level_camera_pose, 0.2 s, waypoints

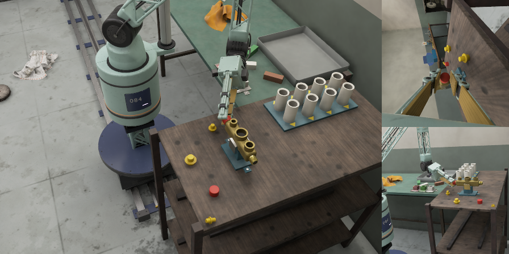R 127 949 913, -19 23 -95, 35 92 15, 31. Base. Camera 1035, 0 74 67, 100 0 0
R532737478481523405535592515031 B500500500

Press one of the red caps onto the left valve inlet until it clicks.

R533737475481523404535592515000
